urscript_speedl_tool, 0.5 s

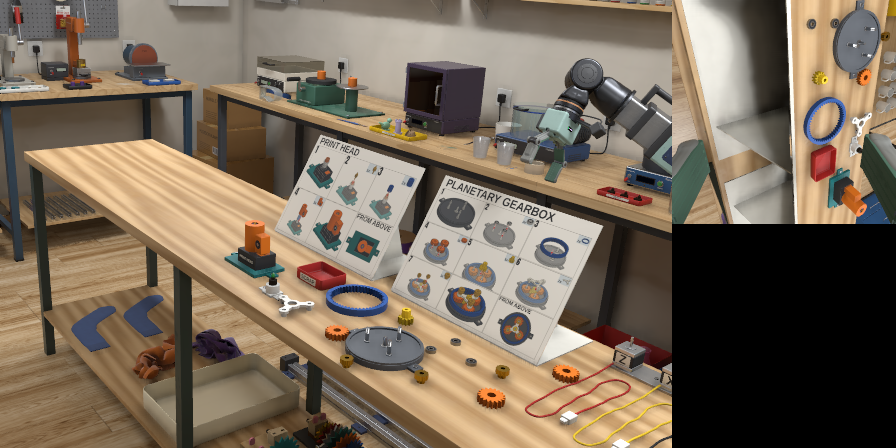R 455 387 1557, -39 87 -30, -69 -50 -53, 96. Base. Camera 707, 2 32 95, 100 -5 0

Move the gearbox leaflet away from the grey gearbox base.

speedl(in_tool([-0.004, 0.015, 0.111, 0.00, 0.01, -0.02]), a=5)
rq_move(113)
set_base([0.000, 0.000, 0.000])
